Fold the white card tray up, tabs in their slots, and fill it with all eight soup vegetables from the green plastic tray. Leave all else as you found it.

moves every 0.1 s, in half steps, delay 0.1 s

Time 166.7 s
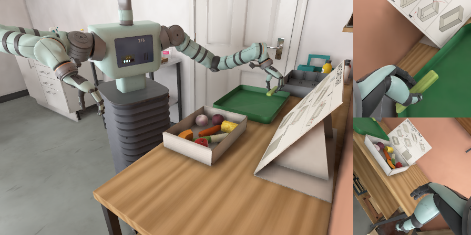C528 R430573404500600500589500454065t513500605i518577606m504578605e341518439 L613601502500600500419500558019t513478605i517447605m503446605e553582571

L438458448500532500500
L425458437500538502500
L422470432500538502500t499489497i500507498e508498467
L420478432500538502500e505504460
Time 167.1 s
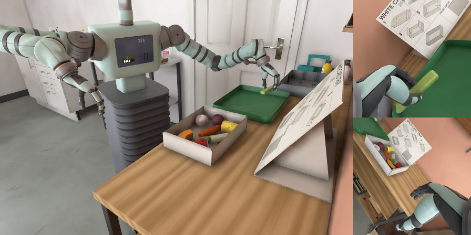C528 R430573404500600500589500454065t513500605i518577606m504578605e341519439 L601594490500600500434500575019t513478605i517447605m503446605e555581566

L418482430500540504500e505502456
L418484430500540504500e503500454
L418486432498538502500e502502450
L418488430498540502500e499504443
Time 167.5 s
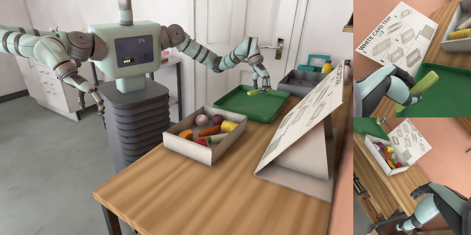C528 R430573404500600500589500454065t513500605i518577606m504578605e341518439 L583591475498600501458499591019t512478604i517447605m503446605e556581556

L418492430500540504500e497502439
L418492430500538504500e494502435
L418494432498538502500e488502432
L418496432498540502500e484502430
